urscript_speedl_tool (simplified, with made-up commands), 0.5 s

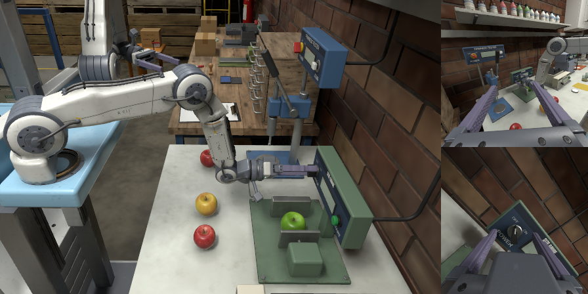R 266 539 699, 100 0 0, 0 -71 -71, 78. L -180 329 1026, 83 7 -56, -56 1 -83, 80. Camera 1597, 1 55 84, 100 -1 0

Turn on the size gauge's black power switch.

right: speedl(in_tool([0.002, 0.000, 0.002, 0.00, 0.00, 0.00]), a=5)
right: rq_move(135)
left: speedl(in_tool([0.000, 0.000, 0.000, 0.00, 0.00, 0.00]), a=5)
left: rq_move(0)
